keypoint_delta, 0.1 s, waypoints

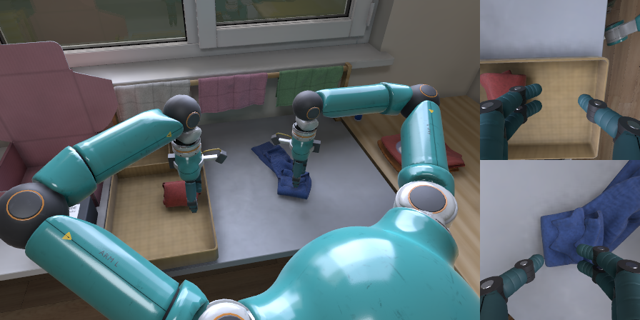R 163 655 685, 1 100 1, 26 -1 97, 40, tips 0 -29 145, 12 28 146, -12 29 147. L -112 583 539, 0 100 0, 11 0 -99, 45, tips 0 31 146, 12 -30 147, -12 -30 147. Base. Camera 721, 0 65 76, 100 0 0

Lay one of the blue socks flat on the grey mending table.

R494532495499500494500500503t500499500i500501500m500499500 L499500500502500495502501504t500500500i500500500m500500500 B500500500
